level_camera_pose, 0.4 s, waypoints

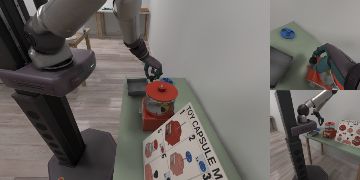R 104 383 614, 0 100 0, 100 0 6, 23, tips 14 27 124, 24 65 125, 6 65 125, -10 43 56, -22 42 51. Base. Camera 1293, 2 61 79, 100 -3 0
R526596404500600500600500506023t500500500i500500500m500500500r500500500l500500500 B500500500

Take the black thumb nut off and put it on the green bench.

R525621409500600500600500499008t503522493i498489496m500490496
